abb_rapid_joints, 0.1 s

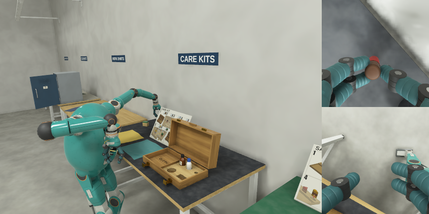R joints 79 98 -60 120 -73 91 41, 354 -359 203, 0 0 -100, -100 -1 0, 39, tips 0 -29 145, 12 28 147, -12 28 147. L joints 69 105 -119 45 -39 52 -53, 201 878 90, 7 28 -96, 99 9 10, 10, tips 0 13 145, 12 -15 146, -12 -13 147. Torso joints 485. Base. Camera 959 -1334 775, -30 92 -24, 95 30 -4
T_ROB_R: MoveAbsJ [79.4,98.1,-60.3,119.8,-73.3,90.7,41.5], vmax, fine, tool0;
T_ROB_R: g_MoveTo 39.3;
T_ROB_R: Set_thumb [0.0,-28.5,145.1];
T_ROB_R: Set_index [11.5,27.8,146.6];
T_ROB_R: Set_middle [-11.5,27.8,146.6];
T_ROB_L: MoveAbsJ [69.1,105.0,-118.5,44.9,-38.6,51.6,-53.1], vmax, fine, tool0;
T_ROB_L: g_MoveTo 9.7;
T_ROB_L: Set_thumb [0.0,12.8,144.9];
T_ROB_L: Set_index [11.5,-14.9,146.3];
T_ROB_L: Set_middle [-11.5,-13.0,146.6];
Set_torso [484.9];
Set_base [0.0,0.0,0.0];

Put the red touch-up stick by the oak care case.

T_ROB_R: MoveAbsJ [79.4,98.2,-60.3,119.9,-73.3,90.6,41.5], vmax, fine, tool0;
T_ROB_R: g_MoveTo 39.8;
T_ROB_R: Set_thumb [0.0,-28.8,145.2];
T_ROB_R: Set_index [11.5,28.2,146.7];
T_ROB_R: Set_middle [-11.5,28.2,146.7];
T_ROB_L: MoveAbsJ [77.1,112.8,-113.9,55.4,-54.5,55.0,-44.7], vmax, fine, tool0;
T_ROB_L: g_MoveTo 0.0;
T_ROB_L: Set_thumb [0.0,5.7,142.3];
T_ROB_L: Set_index [11.5,-9.3,144.2];
T_ROB_L: Set_middle [-11.5,-7.6,144.6];
Set_base [0.1,-0.1,0.0];
